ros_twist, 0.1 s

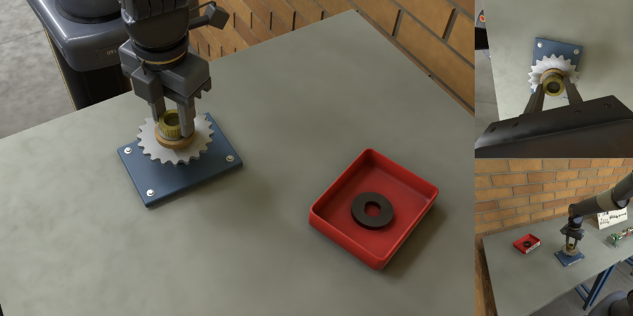R 474 -51 974, -1 0 -100, 92 38 -1, 40. Camera 946 -237 1522, -52 32 -79, 54 84 -2

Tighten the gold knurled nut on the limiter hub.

twist: {linear: {x: 0.000, y: 0.000, z: 0.000}, angular: {x: 0.02, y: -0.04, z: 0.02}}
gripper: {position: 0.003}
